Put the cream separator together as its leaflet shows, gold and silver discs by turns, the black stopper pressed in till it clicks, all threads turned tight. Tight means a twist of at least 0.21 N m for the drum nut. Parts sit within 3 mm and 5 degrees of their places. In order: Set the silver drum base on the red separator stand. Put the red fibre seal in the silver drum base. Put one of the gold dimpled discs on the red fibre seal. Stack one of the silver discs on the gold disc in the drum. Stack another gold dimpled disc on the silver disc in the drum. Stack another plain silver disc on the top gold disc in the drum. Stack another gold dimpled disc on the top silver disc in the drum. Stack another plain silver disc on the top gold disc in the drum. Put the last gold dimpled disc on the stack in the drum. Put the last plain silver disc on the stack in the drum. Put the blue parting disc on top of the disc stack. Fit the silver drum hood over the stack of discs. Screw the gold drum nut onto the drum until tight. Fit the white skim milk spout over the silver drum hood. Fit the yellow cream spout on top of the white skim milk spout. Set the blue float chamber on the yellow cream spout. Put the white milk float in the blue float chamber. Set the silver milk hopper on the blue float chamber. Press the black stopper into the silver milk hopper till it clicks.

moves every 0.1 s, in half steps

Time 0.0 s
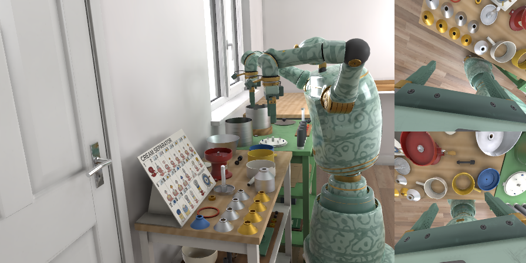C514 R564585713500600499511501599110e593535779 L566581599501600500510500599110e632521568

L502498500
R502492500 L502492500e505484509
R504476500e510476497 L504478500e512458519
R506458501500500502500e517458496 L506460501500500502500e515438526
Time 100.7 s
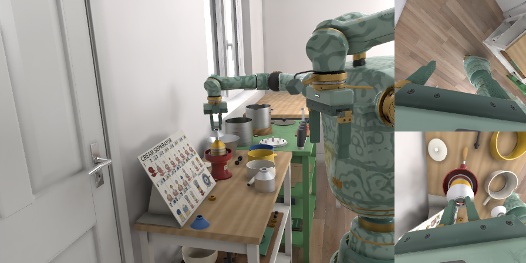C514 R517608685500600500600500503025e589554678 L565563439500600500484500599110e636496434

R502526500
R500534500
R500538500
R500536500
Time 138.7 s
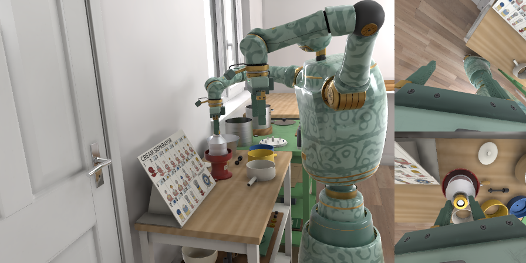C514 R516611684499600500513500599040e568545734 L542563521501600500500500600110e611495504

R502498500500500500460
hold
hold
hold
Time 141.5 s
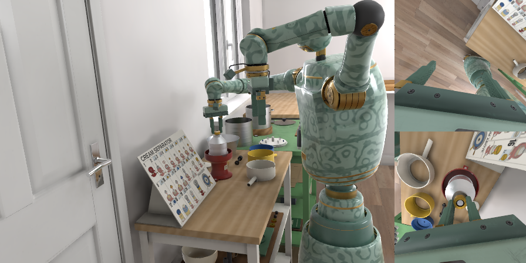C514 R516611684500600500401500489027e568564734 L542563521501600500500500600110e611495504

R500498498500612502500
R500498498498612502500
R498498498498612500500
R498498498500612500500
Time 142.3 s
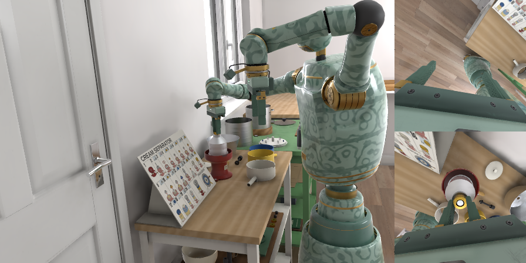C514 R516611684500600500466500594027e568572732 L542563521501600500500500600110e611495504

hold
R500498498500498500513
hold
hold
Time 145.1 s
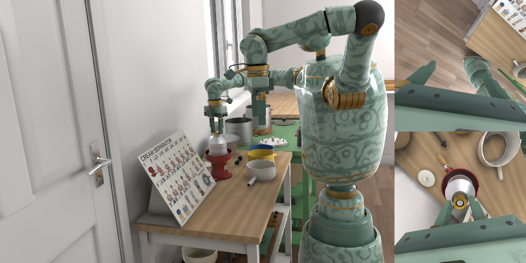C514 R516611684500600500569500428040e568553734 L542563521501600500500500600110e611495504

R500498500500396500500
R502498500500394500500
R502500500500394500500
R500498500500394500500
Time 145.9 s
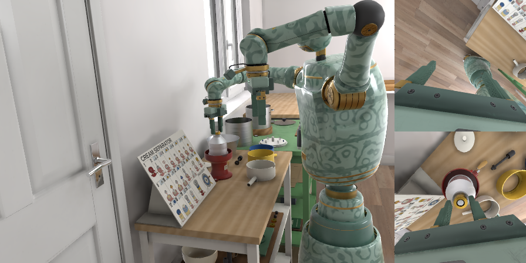C514 R516611684500600500572500569040e568547734 L542563521501600500500500600110e611495504

R502500500500438500500
R500498502500478500500
R500498500500496500500
hold
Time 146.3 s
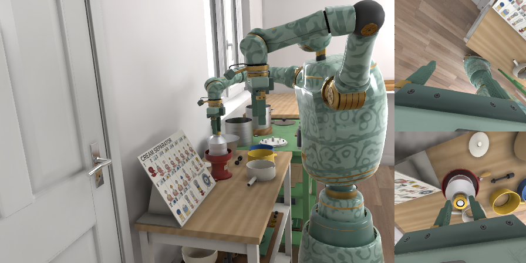C514 R516611684500600500542500591040e568546734 L542563521501600500500500600110e611495504

hold
R500500500500502500460
hold
R502498500500500500500
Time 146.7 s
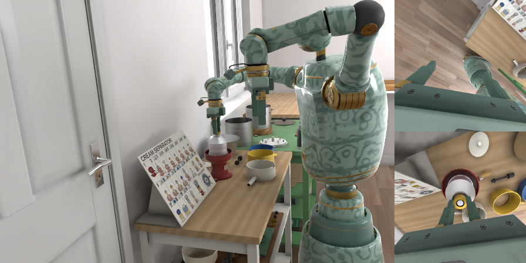C514 R516611684500600500542500591027e568546734 L542563521501600500500500600110e611495504

hold
R502498500500506500500
R500498500500544500500
R500498500500584500500
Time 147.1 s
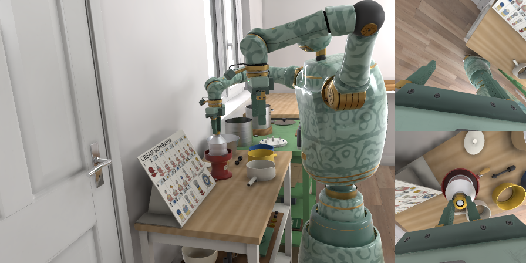C514 R516611684500600500561500579027e568546734 L542563521501600500500500600110e611495504

R500498500500602500500
R502498500500606500500
R502498500500606500500
R502498498500606500500
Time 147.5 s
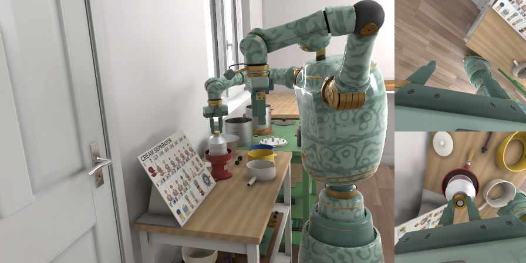C514 R516611684500600500599500514027e568549734 L542563521501600500500500600110e611495504

R502498498500606500500
R502498498500606500500
R502498498498606500500
R500498498498606500500
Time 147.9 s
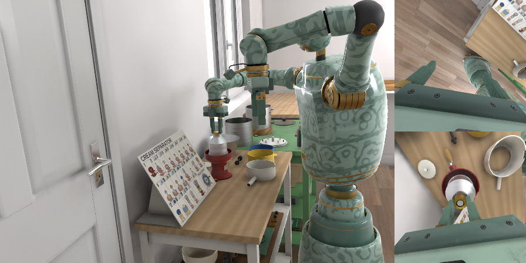C514 R516611684500600500579501439027e568552734 L542563521501600500500500600110e611495504

R500498498498606500500
R500498498498606500500
R502498498498606500500
R500498498498606500500
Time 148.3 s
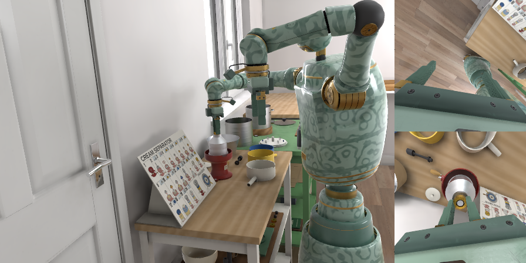C514 R516611684500600500523500403027e568556734 L542563521501600500500500600110e611495504

R500498498498606500500
R500498498498608500500
R500498498498606500500
R500498498498606500500
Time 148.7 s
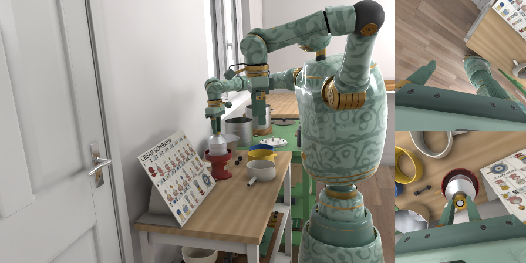C514 R516611684501600500439500421027e568559734 L542563521501600500500500600110e611495504

R500498498498606502500
R500498498500606502500
R500498498500606502500
R500498498498606502500
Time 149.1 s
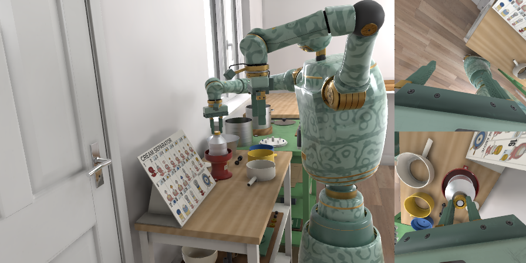C514 R516611684500600500401500488027e568563734 L542563521501600500500500600110e611495504

R500498498498606502500
R500498498500606500500
R498498498500606500500
R500498498500606502500
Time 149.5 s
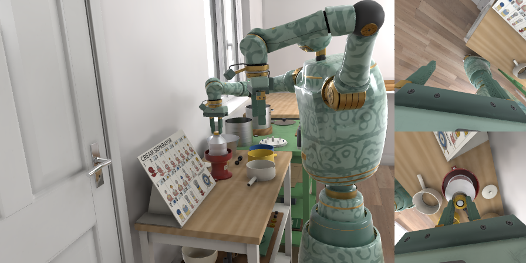C514 R516611684500600500421500562027e568568733 L542563521501600500500500600110e611495504

R500498498500606502500
R500498500498600502500
R500498500498564500500
hold
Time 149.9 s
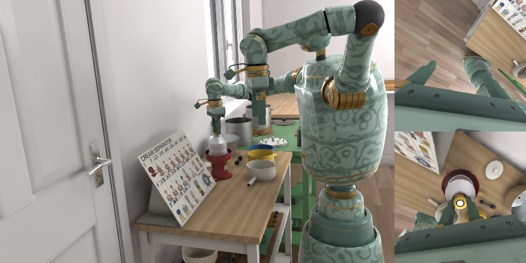C514 R516611684500600500468500595027e568572732 L542563521501600500500500600110e611495504

R500498498
hold
R500498498500500502513
hold
hold
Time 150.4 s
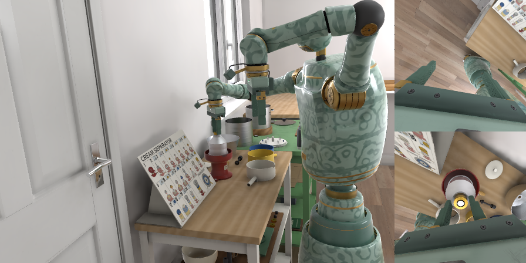C514 R516611684499600500468500595040e568572732 L542563521501600500500500600110e611495504

hold
R502500500500492500500
R502500500500456500500
R500498500500418500500
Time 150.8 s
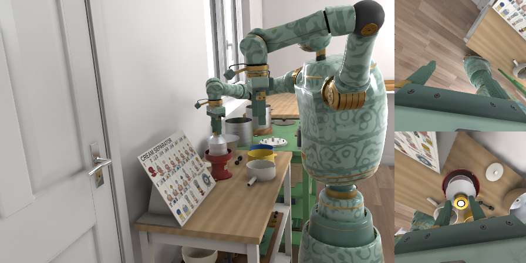C514 R516611684500600500455500589040e568571732 L542563521501600500500500600110e611495504

R500498502500398500500
R500500502500394500500
R502500500500394500500
R502498500500394500500
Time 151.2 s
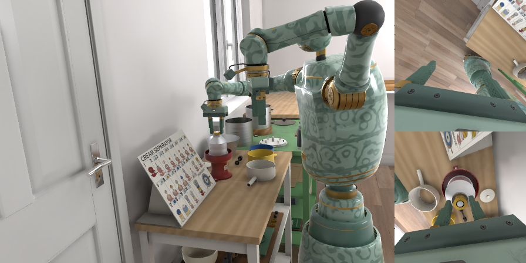C514 R516611684500600500406500533040e568567733 L542563521501600500500500600110e611495504

R500498500500394500500
R500498500500396500500
R502498500500394502500
R502498500500394502500
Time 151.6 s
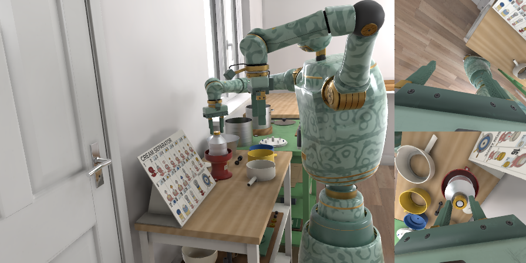C514 R516611684500600500410500457040e568562734 L542563521501600500500500600110e611495504

R502500500500394500500
R500500500500394500500
R500498500500394500500
R500498500500394500500
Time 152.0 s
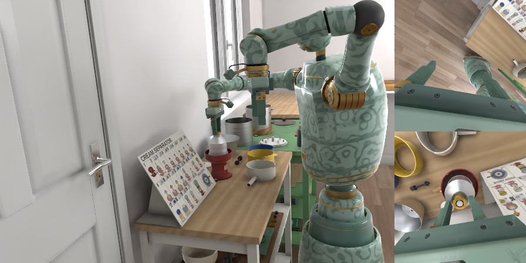C514 R516611684500600500458500409040e568558734 L542563521501600500500500600110e611495504

R500498500500396500500
R502498500500396500500
R502498500500394500500
R502500500498394500500
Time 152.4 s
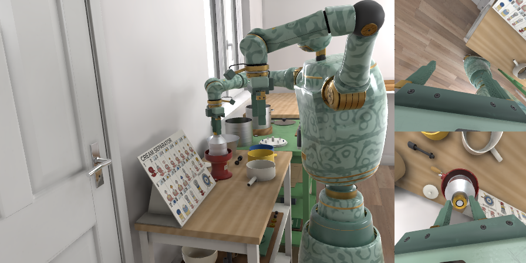C514 R516611684500600500543500410040e568554734 L542563521501600500500500600110e611495504

R500500500498394500500
R500500500500394500500
R500498500500394502500
R502498500500394500500
